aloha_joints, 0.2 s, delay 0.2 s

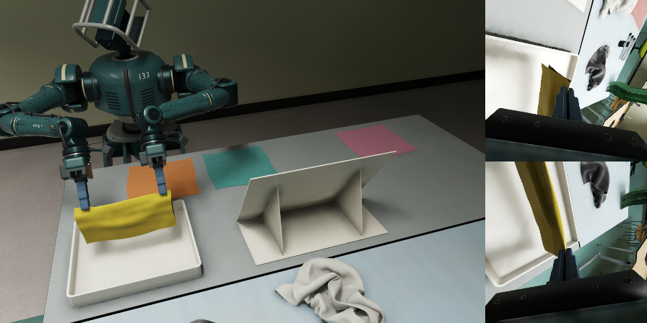R joints 93 26 -85 79 62 -72 -39, 660 -114 186, 62 5 -78, 78 6 62, 2. L joints 97 21 -90 79 -119 77 -24, 646 88 188, 62 5 -78, 78 5 62, 2. Torso joints 257. Base. Camera 1531 134 807, -83 17 -53, 21 98 -2
[1.690, 0.367, -1.564, 1.385, -2.078, 1.345, -0.427, 0.02, 1.630, 0.462, -1.481, 1.381, 1.086, -1.252, -0.673, 0.02, 0.257, 0.000, 0.000, 0.000]

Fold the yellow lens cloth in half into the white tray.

[1.648, 0.260, -1.585, 1.112, -2.172, 1.168, -0.509, 0.00, 1.584, 0.331, -1.473, 1.074, 1.014, -1.063, -0.802, 0.01, 0.257, 0.000, 0.000, 0.000]
